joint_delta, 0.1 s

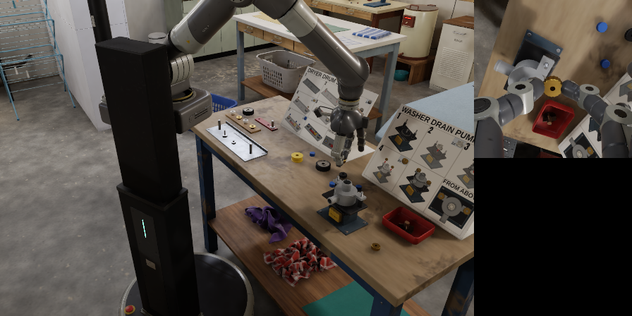R joints 96 42 29 99 -40 53 -69, 224 -545 202, 1 0 -100, 100 2 1, 18, tips 0 -23 175, 30 94 176, 0 19 177, -30 95 176. Torso joints 923. Base. Camera -867 -898 866, 70 49 -51, 56 -83 -2

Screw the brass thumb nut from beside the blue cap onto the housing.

R518504514504484504414485t500515494i500500500m500477490r500500500 B500500500
